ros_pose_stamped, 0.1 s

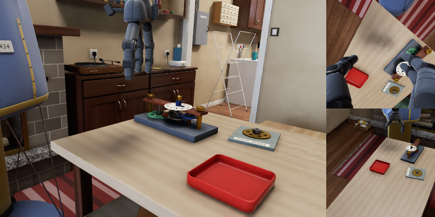R 670 -191 212, -1 0 -100, -2 100 0, 119, tips 0 -74 177, 15 68 178, -15 68 178. Camera 845 -823 278, -15 95 -26, 98 17 4
pose: {position: {x: 0.6702, y: -0.1905, z: 0.2122}, orientation: {x: 0.008, y: -1.000, z: -0.002, w: 0.003}}
gripper: {position: 0.1193}
thumb: {thumb_x: 0.0000, thumb_y: -0.0740, thumb_z: 0.1768}
index: {index_x: 0.0152, index_y: 0.0678, index_z: 0.1781}
middle: {middle_x: -0.0152, middle_y: 0.0678, middle_z: 0.1781}

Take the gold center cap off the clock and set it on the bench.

pose: {position: {x: 0.6734, y: -0.1871, z: 0.2114}, orientation: {x: 0.017, y: -1.000, z: 0.001, w: 0.001}}
gripper: {position: 0.1026}
thumb: {thumb_x: 0.0000, thumb_y: -0.0670, thumb_z: 0.1768}
index: {index_x: 0.0152, index_y: 0.0558, index_z: 0.1781}
middle: {middle_x: -0.0152, middle_y: 0.0558, middle_z: 0.1781}
